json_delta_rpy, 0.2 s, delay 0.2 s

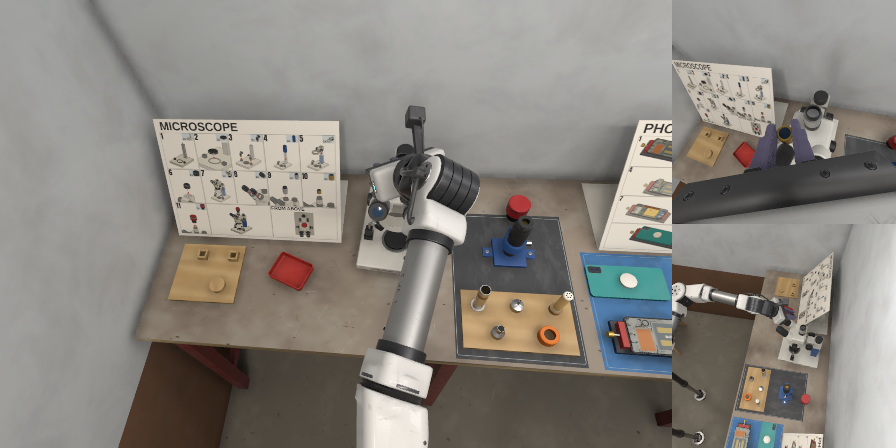R 847 224 343, 73 14 -66, 18 -98 0, 20. Base. Camera 391 339 924, 53 -1 -85, -16 -98 -8

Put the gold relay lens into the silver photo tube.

{"arm": {"position": {"x": -0.1, "y": -0.6, "z": 0.6}, "grip": 0.00}}
